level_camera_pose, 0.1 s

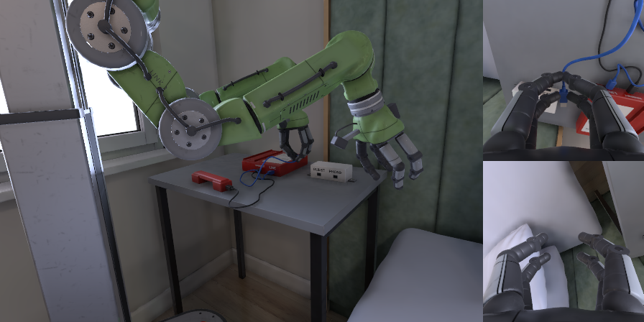R 300 177 540, 41 91 9, -21 0 98, 46, tips 19 -31 147, 18 31 146, -18 31 147, -18 -31 147. L 164 196 842, 13 99 3, -85 9 53, 0, tips 18 3 147, 18 -6 147, -18 -11 146, -18 13 146. Base. Camera 1007, -2 23 97, 100 7 0
R575544385541591509479500598046t500500500i500500500m500500500r500500500 L541549460513599503415509553000t500500500i500500500m500500500r500500500 B500500500

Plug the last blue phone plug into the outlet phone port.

Rt500499500m500499500 L549551451505600500420504560000t500468478i500544465m500542470r500457470
